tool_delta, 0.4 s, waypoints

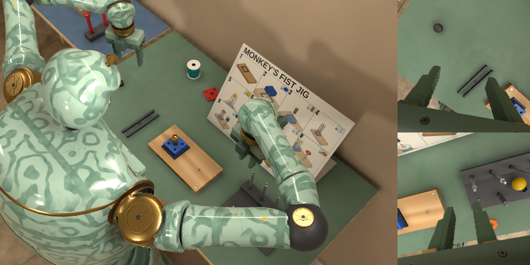R 141 972 574, -1 100 1, 65 2 -76, 26. L -221 959 945, 0 100 0, 95 0 -32, 66. Base. Camera 1158, 0 83 56, 100 -1 0

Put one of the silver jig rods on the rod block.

R507523515499500497500 L500500500 B500500500
